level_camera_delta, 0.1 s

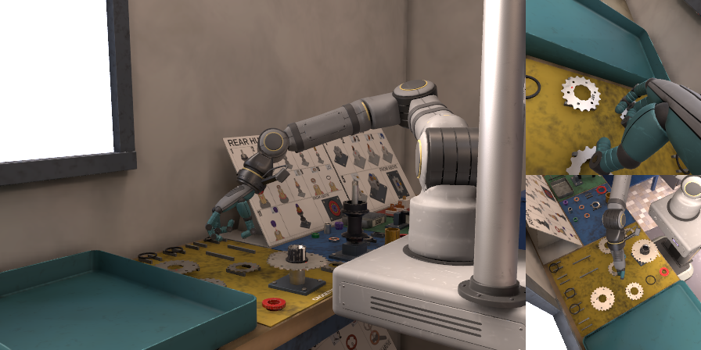R -65 269 1023, 7 99 -15, -95 2 -30, 24, tips 13 14 90, 13 65 92, 5 37 62. Camera 1147, 0 13 99, 100 1 0

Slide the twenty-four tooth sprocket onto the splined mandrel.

R449529524503521501501t500500500i500499499m500500500
